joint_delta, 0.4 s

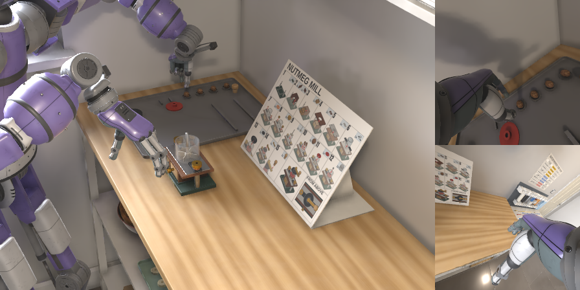R joints 89 50 -61 124 -123 95 -116, 457 -154 315, 0 0 -100, 100 0 0, 96, tips 15 -12 123, 21 106 124, 4 106 125, -13 107 122. L joints 70 92 -95 85 65 -78 139, 205 650 69, 1 0 -100, 69 -73 1, 19, tips 15 -23 124, 15 -71 125, 7 -44 74, -10 -40 66. Torso joints 517. Base. Camera 1050 -1220 1120, -31 79 -54, 93 36 0

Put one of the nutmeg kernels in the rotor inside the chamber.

L496493498476515496506499t500500500i500500500m500501500r500499499 B500500500
